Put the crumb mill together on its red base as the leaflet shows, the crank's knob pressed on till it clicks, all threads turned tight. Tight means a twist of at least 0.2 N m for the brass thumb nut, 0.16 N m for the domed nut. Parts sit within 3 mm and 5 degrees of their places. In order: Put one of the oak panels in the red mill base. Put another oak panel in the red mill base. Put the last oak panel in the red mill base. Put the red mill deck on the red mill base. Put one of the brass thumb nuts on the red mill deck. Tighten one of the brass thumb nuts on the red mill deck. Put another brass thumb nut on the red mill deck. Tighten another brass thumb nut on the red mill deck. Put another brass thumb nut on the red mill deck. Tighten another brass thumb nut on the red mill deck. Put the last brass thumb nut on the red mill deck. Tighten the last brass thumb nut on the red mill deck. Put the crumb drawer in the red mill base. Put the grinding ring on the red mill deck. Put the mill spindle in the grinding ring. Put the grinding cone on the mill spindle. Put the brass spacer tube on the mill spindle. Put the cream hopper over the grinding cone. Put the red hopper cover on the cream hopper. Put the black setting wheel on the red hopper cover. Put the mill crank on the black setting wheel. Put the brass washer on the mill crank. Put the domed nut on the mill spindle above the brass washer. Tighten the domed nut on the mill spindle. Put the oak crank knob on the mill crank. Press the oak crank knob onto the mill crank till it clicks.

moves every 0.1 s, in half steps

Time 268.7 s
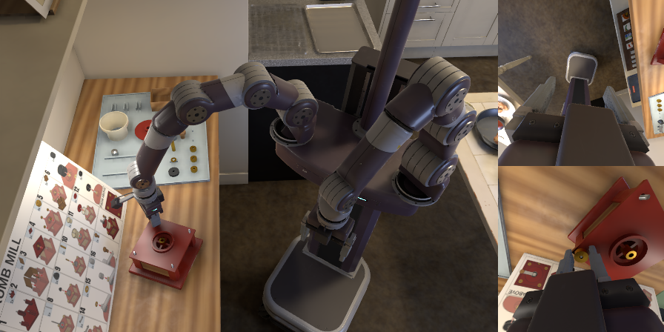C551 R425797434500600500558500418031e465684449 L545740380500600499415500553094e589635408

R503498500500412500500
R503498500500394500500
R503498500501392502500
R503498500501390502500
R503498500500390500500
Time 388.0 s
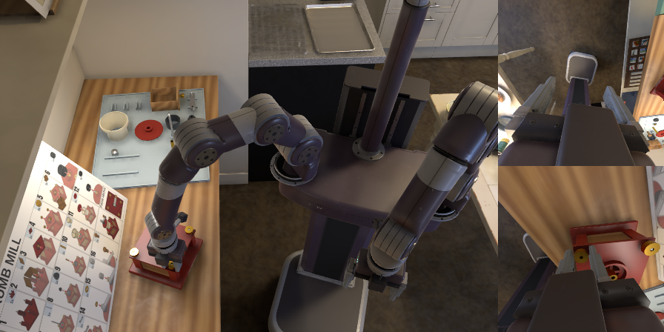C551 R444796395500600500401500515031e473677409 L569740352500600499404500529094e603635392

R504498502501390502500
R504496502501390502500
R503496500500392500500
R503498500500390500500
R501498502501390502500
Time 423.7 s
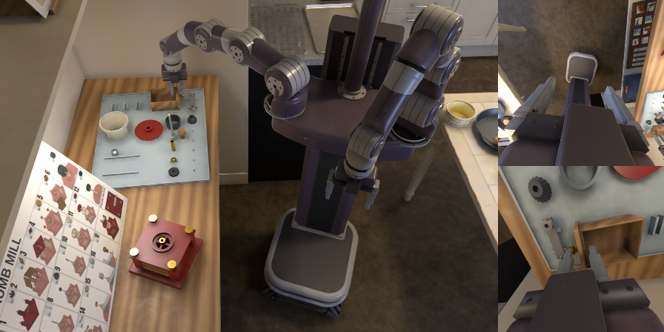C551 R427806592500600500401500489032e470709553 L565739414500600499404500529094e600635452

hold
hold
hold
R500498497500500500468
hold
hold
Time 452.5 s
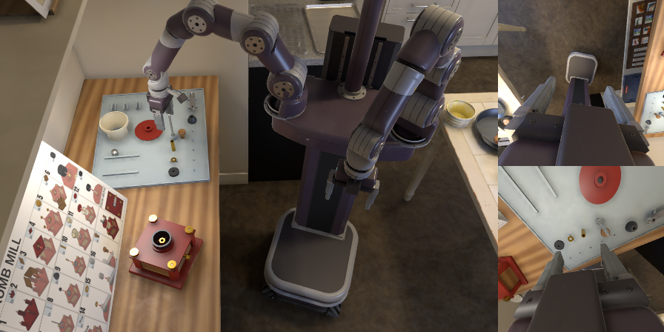C551 R426779525500600499525501597072e468666517 L565740414500600499404500529094e600635452

R494506578503520500500
R497506555503514500500
R499504534503508500500
R501500517
R501498504
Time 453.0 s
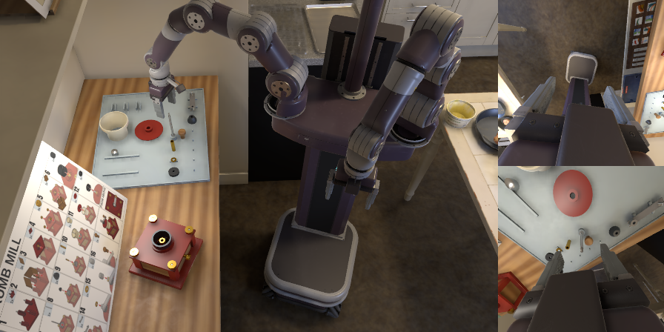C551 R425780541500600500539500592072e468670524 L565739414500600499404500529094e600635452

hold
hold
hold
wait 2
R502500499
hold
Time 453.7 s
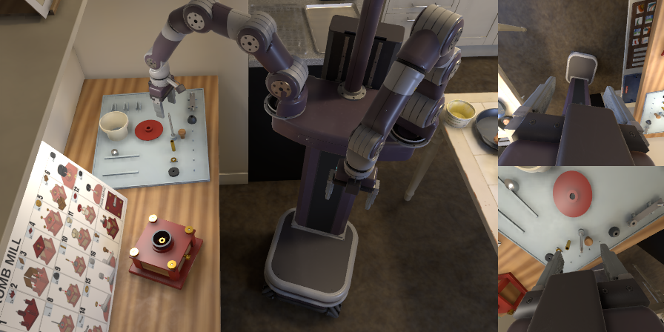C551 R425780541500600500539500592072e468670524 L565740414500600499404500529094e600635452

R502498499
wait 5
R506502498500502500460
R508510497500502500460
R510524497500500500467
R510536497
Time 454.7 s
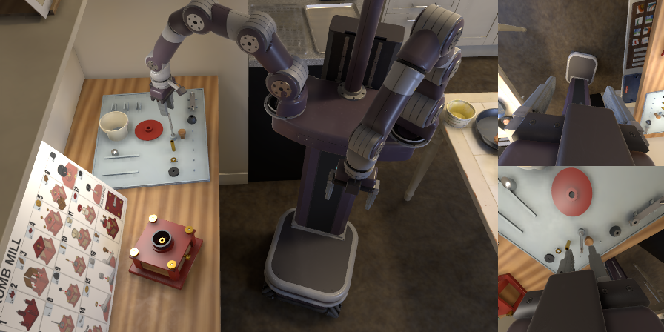C551 R426783541500600500540500592030e467672525 L565740414500600499404500529094e600635452

R508544497
R502546499
R503546500
R503544500
R503538500
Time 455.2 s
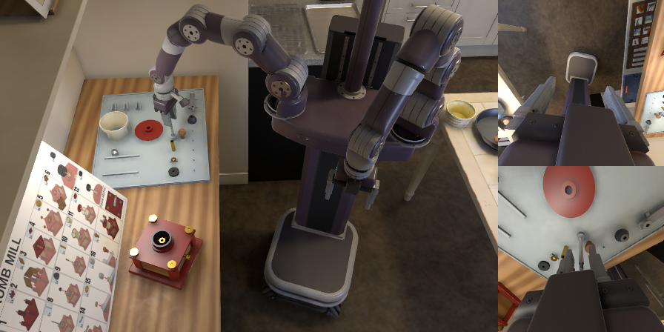C551 R427797540500600500540500592030e463681526 L565739414500600499404500529094e600635452

R502532499
R502520499
R502508499
R503502500
hold
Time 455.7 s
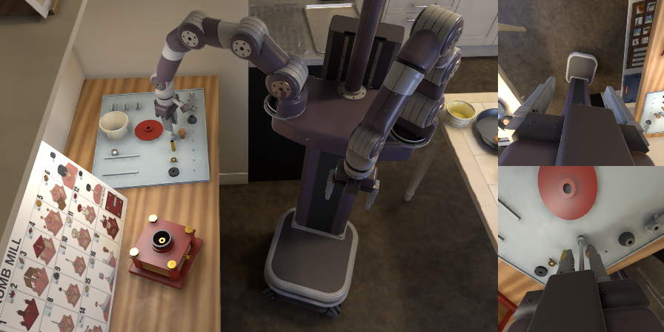C551 R427802540500600500540500592030e462685527 L565740414500600499404500529094e600635452

hold
hold
R502498499500500500470
hold
hold
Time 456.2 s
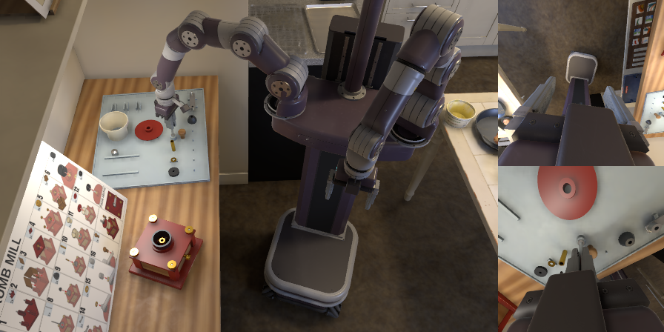C551 R427802540500600500540500592007e462686527 L565740414500600499404500529094e600635452

hold
R503496500
R503492500
R502482499
R502470499
R502454493500498500500
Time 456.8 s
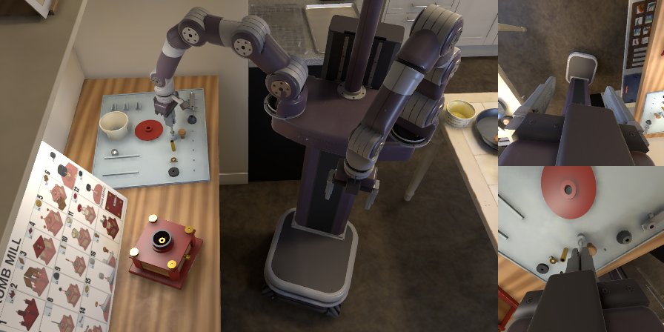C551 R427797540500600500539500592007e463683526 L565740414500600499404500529094e600635452

R504438479500496500500
R504434454500490500500
R506438427499480498500
R508452403499474498500
R509466387499470498500
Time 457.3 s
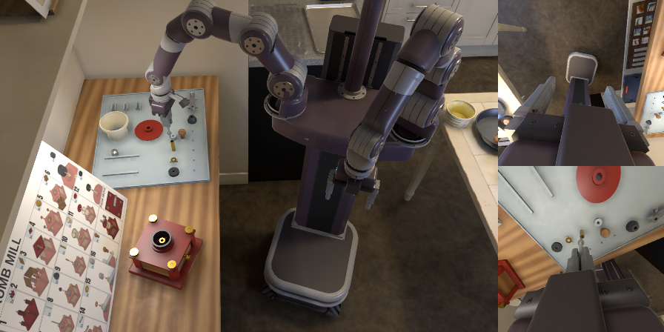C551 R427783525500600501526499596007e467668515 L565740414500600499404500529094e600635452

R508476380499468498500
R508480377497466500500
R510480379497464500500
R511480377497464500500
R511480377497464500500
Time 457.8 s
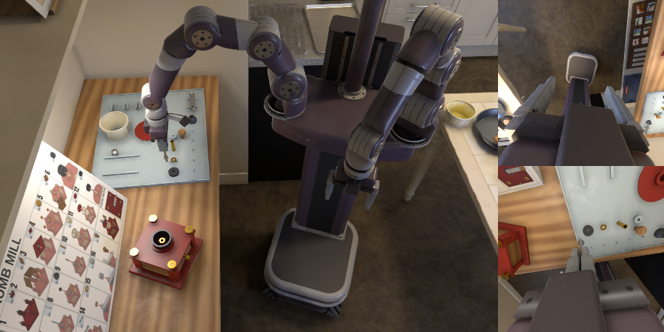C551 R429777489500600501491499600007e470663495 L565740414500600499404500529094e600635452

R510480379499466498500
R508478377500466500500
R508480377497466500500
R510480376497468500500
R510480379497470500500
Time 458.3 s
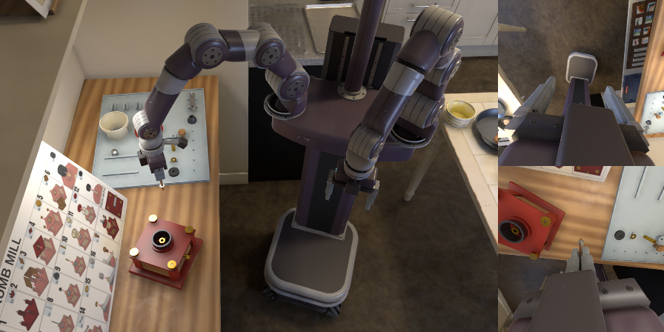C551 R431772455500600501461499592007e474663477 L565740413500600499404500529094e600635452

R510478379497470500500
R511478380497472500500
R511486383498474501500
R508498390498476501500
R508508405497480500500
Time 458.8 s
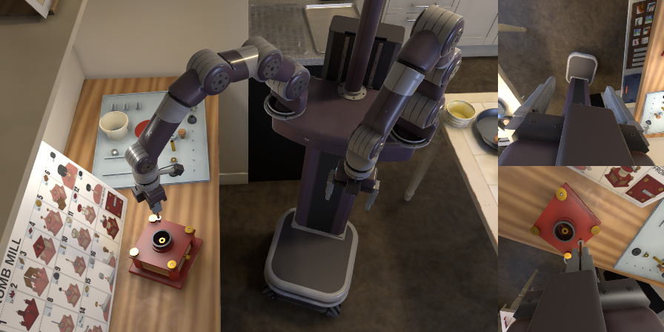C551 R433769424500600501439499579007e476669460 L565740413500600499404500529094e600635452

R508520428497486500500
R506522452498492501500
R505514474498496501500
R503506488
R502500496498498501500
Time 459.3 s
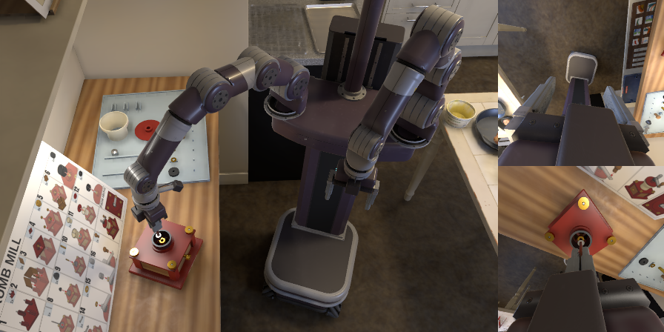C551 R433774414500600500435500576007e476677453 L565740413500600499404500529094e600635452

hold
hold
hold
hold
hold
R502496503
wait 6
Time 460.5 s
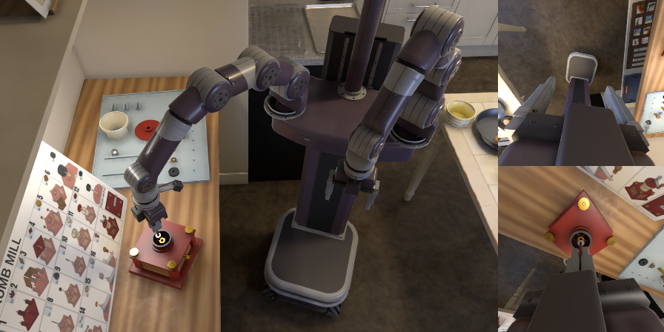C551 R433774414500600500434500575007e476677453 L565740413500600499404500529094e600635452

R505498504
R505500504
R508504504
R509508505
R508506504
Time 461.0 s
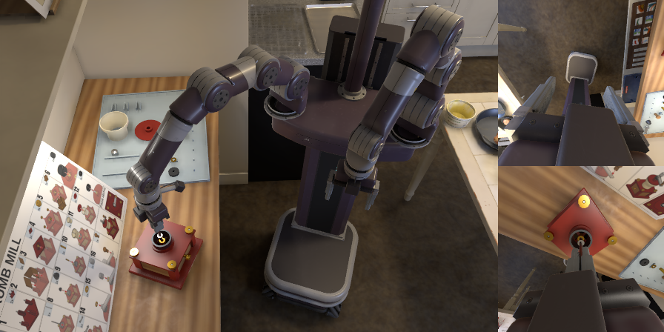C551 R434775415500600500434500575007e476677453 L565740413500600499404500529094e600635452

R505504504
R505502504
R504502502
R503506500
R501510502
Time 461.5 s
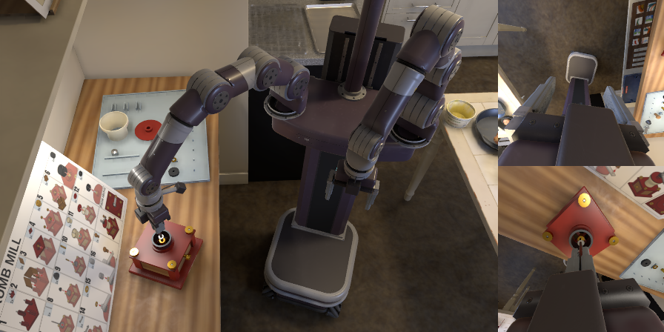C551 R435777415500600500434500575007e476678453 L565740413500600499404500529094e600635452

R502508503
R502504503
hold
R503498500
hold
hold
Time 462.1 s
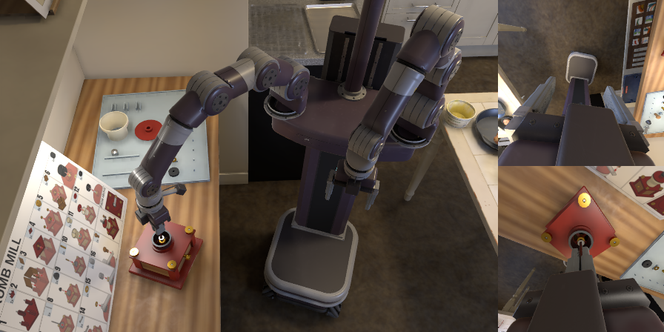C551 R435779415500600500434500575007e476679452 L565740413500600499404500529094e600635452

R502500503
R502502503
R503508500
R503512500
R503508500
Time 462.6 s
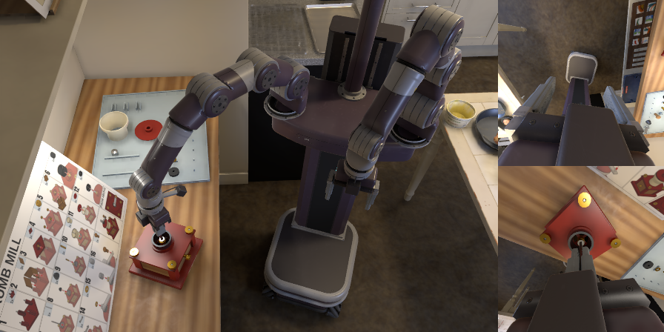C551 R435781415500600500434500575007e475681452 L565740413500600499404500529094e600635452

R501504502
hold
hold
hold
R502500503500500500537
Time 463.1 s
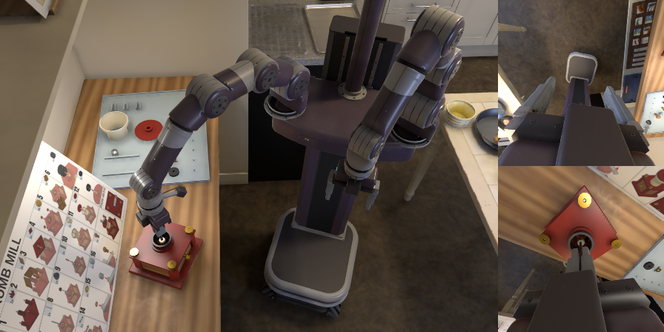C551 R435782415500600500434500575007e475681452 L565740414500600499404500529094e600635452

hold
hold
R503498500
R503496500
R503490500
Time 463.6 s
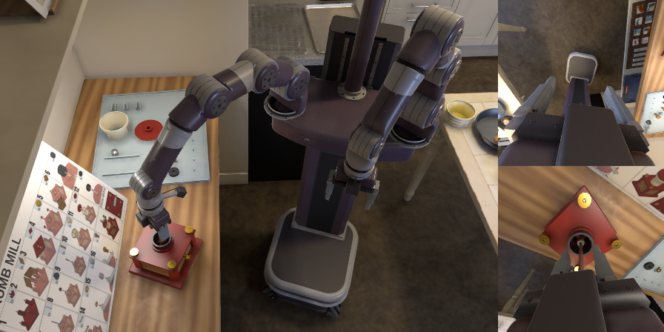C551 R435782415500600500434500575044e475681452 L565740413500600499404500529094e600635452

R504484502
R504470502
R501454502
R504436502
R505422506500502500500
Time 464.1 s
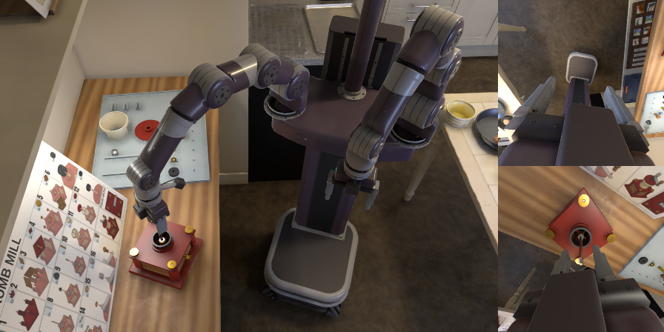C551 R435770415499600500435500576044e477674454 L565740413500600499404500529094e600635452

R504426528500508500500
R503438556502518499500
R502468584502530499500
R499502607502538499500
R498522618502544499500
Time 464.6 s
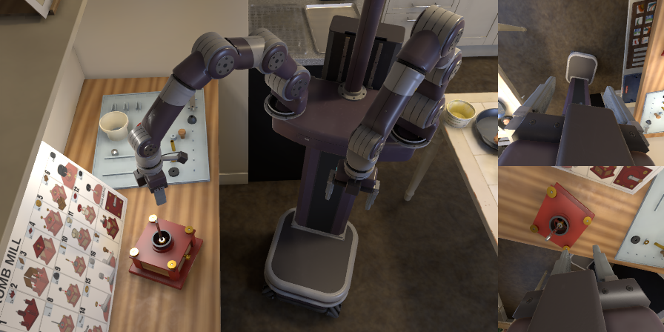C551 R434761435500600500456500590044e480661465 L565740414500600499404500529094e600635452

R498532618500546500500
R498536618500548500500
R498538618502548499500
R498538621502550499500
R496538622502552499500
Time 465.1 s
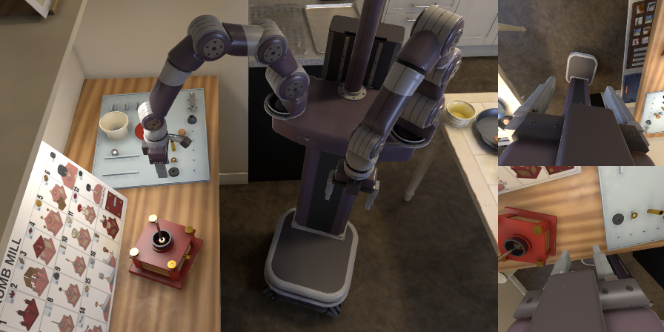C551 R433772467500600499501501600044e475660481 L565740413500600500404500529094e600635452

R496536619503552500500
R498536618503554500500
R499536620501554502500
R500536621501554502500
R504536619502554499500
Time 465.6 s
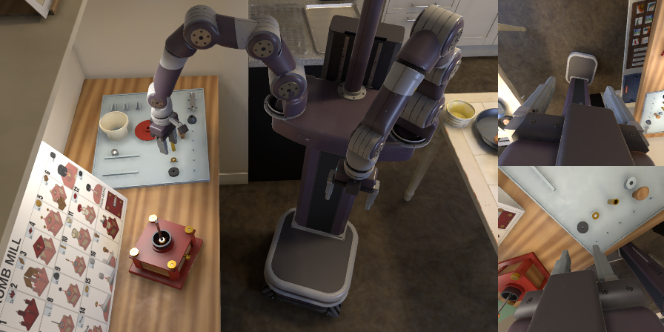C551 R432782500500600499550501587044e469664498 L565740414500600499404500529094e600635452

R506538619499556496500
R509538617494556492500
R512538617490556487500
R514538616489554489500
R517538613485554491500
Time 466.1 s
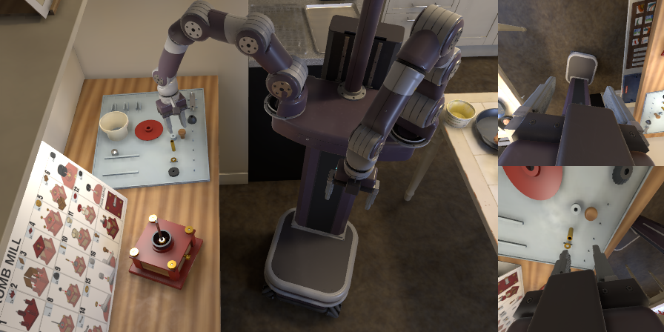C551 R435793531507599487587500550044e466675522 L565740414500600499404500529094e600635452

R522536610484552492500
R523536608485552494500
R527534606485550497500
R526532596486544498500
R523526578489536499500
